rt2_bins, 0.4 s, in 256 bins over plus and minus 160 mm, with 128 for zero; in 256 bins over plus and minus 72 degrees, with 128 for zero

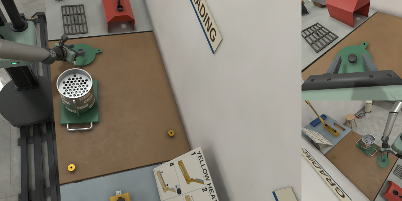R 131 431 77, -57 57 -59, 70 71 0, 60. Base. Camera 1002 479 1149, -42 22 -88, 23 96 13

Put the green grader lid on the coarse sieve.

0 118 137 103 128 128 128 115 128 128 128
